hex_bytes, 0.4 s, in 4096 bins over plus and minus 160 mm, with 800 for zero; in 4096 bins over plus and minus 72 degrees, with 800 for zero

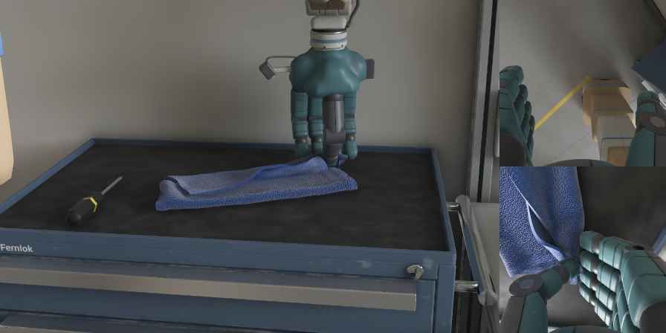R 125 368 1180, 1 100 5, -9 -5 100, 0, tips 0 -18 180, 43 6 184, 14 6 184, -14 6 184, -43 6 184. L -932 309 862, 0 100 0, 83 0 57, 156, tips 0 97 180, 43 -93 183, 14 -93 183, -14 -93 183, -43 -93 183. Camera 407, -1 32 95, 100 3 0

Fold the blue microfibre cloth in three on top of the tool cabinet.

800802805800800800FFF8007F3808800800800800800800800800800800800800800800800800800800000800800800800800800800800800800800800800800800
